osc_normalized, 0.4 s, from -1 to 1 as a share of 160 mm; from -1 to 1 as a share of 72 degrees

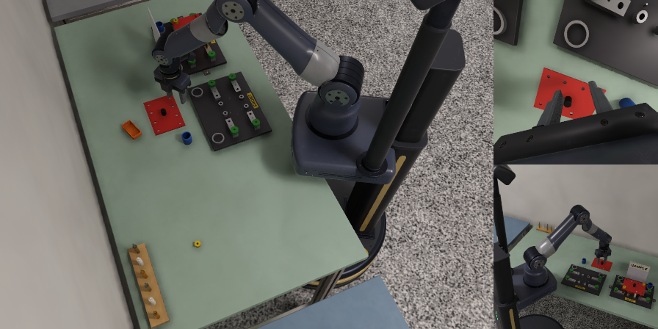R 576 -82 891, 0 -1 -100, -93 38 -1, 45. Base. Camera 214 857 2134, 6 -49 -87, -99 -12 -1

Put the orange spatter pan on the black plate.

[0.459, 0.359, -0.030, -0.005, 0.001, 0.515, 0.08, 0.000, 0.000, 0.000]
